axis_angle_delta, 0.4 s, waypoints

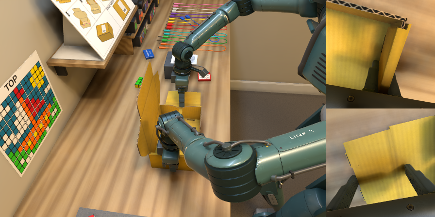R 495 -217 802, 0 6 -100, -3 100 6, 89. L 485 118 795, 1 -1 -100, -3 100 -1, 9. Base. Camera 379 624 1553, 17 -70 -69, -98 -18 -6

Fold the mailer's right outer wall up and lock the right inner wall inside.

right position: -0.1 2.2 4.7; rotation: 1.00 -0.01 0.02 8.8; gripper: 8.8
left position: 0.0 -0.1 -0.2; rotation: -0.98 -0.08 -0.21 0.5; gripper: 0.6
base: 0.0 0.0 0.0
